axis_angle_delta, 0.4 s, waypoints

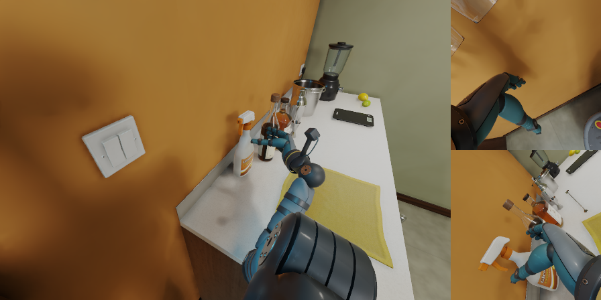R 262 -597 1112, 99 -11 -8, -12 -99 -10, 96, tips 15 -11 124, 21 104 124, 4 105 125, -13 105 122, -28 103 103. L 280 185 798, 0 0 -100, -100 0 0, 96, tips 15 12 123, 21 -106 124, 4 -106 125, -13 -107 122, -28 -104 102. Camera 97 -75 1455, 41 -68 -61, -85 -52 0

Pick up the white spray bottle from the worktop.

right position: 0.0 -0.7 -0.5; rotation: 0.34 -0.52 -0.79 3.2; thumb: 0.0 0.0 0.0; middle: 0.0 0.0 0.0; ring: 0.0 0.0 0.0; little: 0.0 0.1 -0.1
left position: 0.0 0.0 0.0; rotation: -0.69 -0.67 -0.28 0.1
